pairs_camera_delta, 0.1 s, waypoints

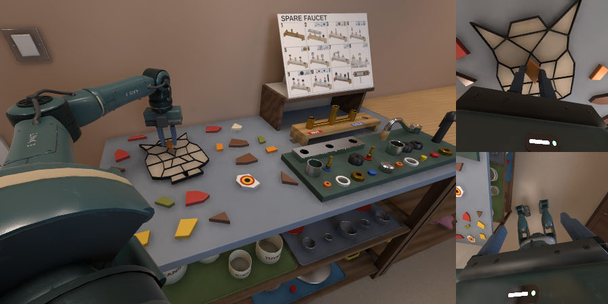R 259 9 134, 0 82 57, 71 40 -58, 110. L -203 -36 726, 1 82 57, 99 -7 8, 27. Base. Head 45 34. Camera 435, 0 -82 -57

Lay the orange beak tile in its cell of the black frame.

R: position x=+0 y=+0 z=+0 | L: position x=+1 y=+0 z=+0 rotation rx=+0.1 ry=-0.1 rz=+0.0 grip=-5 | base forward=+0 left=+0 turn_left=+0.0 | head pan=-0.5 tilt=-0.1
